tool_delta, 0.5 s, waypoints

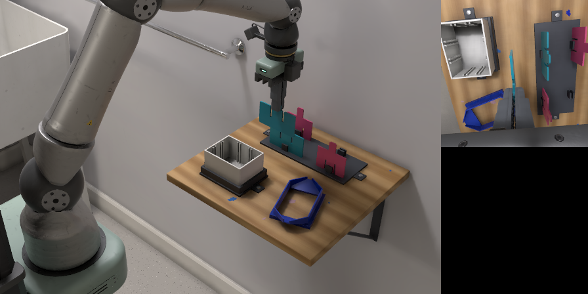R 126 723 1195, 1 100 0, 68 0 73, 2. Base. Camera 899, 0 57 82, 100 0 0

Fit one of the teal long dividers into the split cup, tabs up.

R549423525501500500498 B500500500
